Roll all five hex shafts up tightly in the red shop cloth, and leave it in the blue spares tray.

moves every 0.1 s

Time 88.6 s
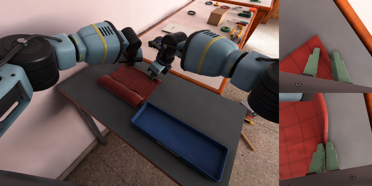C550 R513607367473594521560500580002e570545291 L485606391494588547599500513025e439542308 E508550

R498502497 L494502500
R499502497 L495502500
R499502498 L497502500499500500493
L498502500499500500493
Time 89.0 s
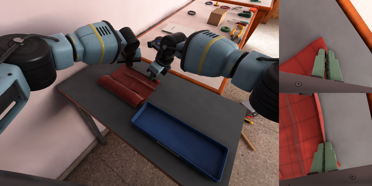C550 R513607366473594521560499580002e570544291 L484606391494588546599500514006e438542308 E508550

L499502500500500500495
hold
R501502500499500500500 L499502501
hold
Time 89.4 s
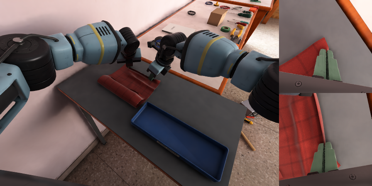C550 R513607366473594521560500580002e570545291 L484606390494588547599499513002e437542308 E508550

hold
R499491498 L497491498498496500500
R497480495e505483500 L494480495496491499500
R493470489 L489470491496487498500
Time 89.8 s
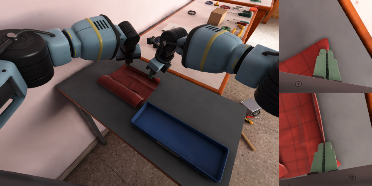C550 R512601365473594521560500580002e571541291 L482600389492590543598499522002e437539308 E508550

R489467483499500499500 L485466486495485497500
R484465479 L480463482494482497500
R481467475499500499500 L476465477493480497500e480476498
R478473470499500499500 L473471471492479497500e472478495
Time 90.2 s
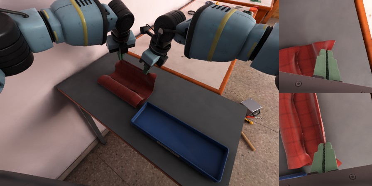C550 R504587355473594521561499580002e574531290 L474586380487594532589496546002e429531307 E508550

R476481466e501489499 L470479466492480496500e467483494
R474490463498500498500 L468489463492480496500e462489492
R472496463e492483498 L467495462493480497500e461492490
R472503461e490484499 L468503461493481497500
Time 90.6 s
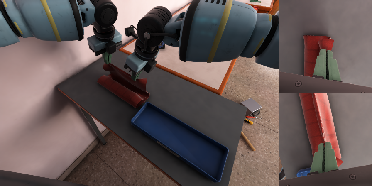C550 R493583340475595520561499580002e573525289 L462582363486597518572497570002e414525304 E508550

R474507462498499499500 L469507462493482497500
R477513467 L474513467495487499500
R480519472499500499500 L478519473497494500500
R484525477 L481525478
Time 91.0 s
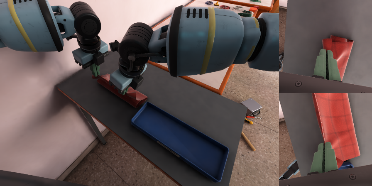C550 R483589327475595519560499580002e569523290 L452588350487599510561500579002e400527299 E508550

R485527480 L483527481
R488528482 L485527484e485508493
R490525485 L487525487
R493522488 L490521490
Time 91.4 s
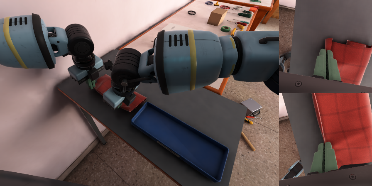C550 R478600321475595519560499580002e565527291 L447599343487599510561500579002e392531296 E508550

R495518491 L493518493
R497513494 L495513496
R498508496 L496507498
L497503500
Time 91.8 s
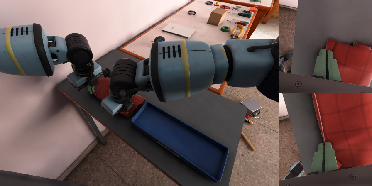C550 R477604319475595519560500580002e563530291 L446604341487599510561500579002e390534295 E508550

hold
R501502499
hold
R501502499499500500510 L498501501501499501510
